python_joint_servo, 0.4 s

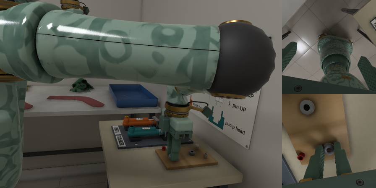R joints 102 63 -107 111 -121 89 -124, 460 -322 28, 0 0 -100, -56 -83 0, 19. L joints 137 40 -98 105 163 -122 107, 439 174 320, 0 0 -100, 0 -100 0, 110. Torso joints 263. Base. Camera -16 -592 330, 74 63 -24, 65 -75 6
right.servo_j([1.779, 1.108, -1.874, 1.932, -2.119, 1.546, -2.163])
right.gripper.move(0.019)
left.servo_j([2.398, 0.698, -1.708, 1.828, 2.844, -2.125, 1.868])
left.gripper.move(0.110)
torso.move(0.263)
base.move(0.000, 0.000, 0.000)

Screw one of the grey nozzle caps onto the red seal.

right.servo_j([1.819, 1.084, -1.860, 1.949, -2.107, 1.597, -2.186])
right.gripper.move(0.011)
